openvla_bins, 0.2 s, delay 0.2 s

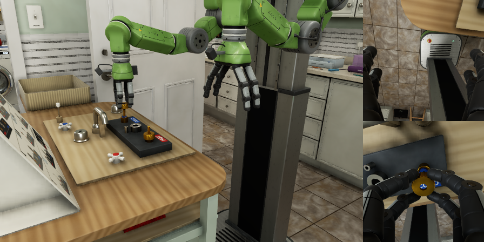R -206 -61 1058, -1 94 34, -35 -32 88, 11, tips 19 -14 145, 18 13 145, -18 12 145, -18 -12 145. L 130 -62 790, -1 94 34, -61 -27 75, 126, tips 18 74 147, 18 -74 147, -18 -74 147, -18 74 147. Base. Camera 406, 1 -94 -34

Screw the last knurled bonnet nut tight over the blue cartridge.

128 135 131 128 128 128 0 128 128 128 128 128 128 128 128 128 128 128 128 128 128 128 128 128 128 255 128 128 128 128 128 128 128 128 128 128 128 128 128 128 128
